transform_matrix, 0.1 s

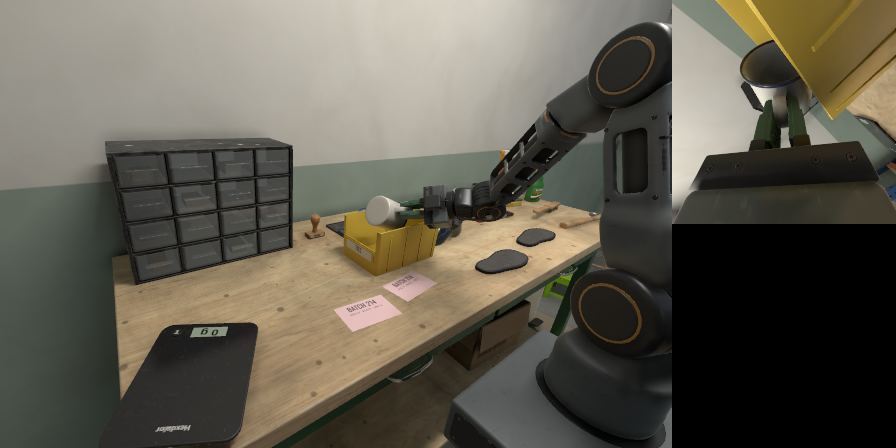R 520 -42 1063, 83 45 -32, -49 35 -80, 13. Camera 21 543 1317, 75 -55 -38, -57 -82 5
matrix: 0.249 -0.491 0.835 0.520 -0.823 0.347 0.450 -0.042 -0.511 -0.799 -0.318 1.063; gripper: 0.013

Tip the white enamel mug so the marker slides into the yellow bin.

matrix: 0.232 -0.495 0.837 0.521 -0.818 0.367 0.443 -0.041 -0.527 -0.787 -0.320 1.063; gripper: 0.001
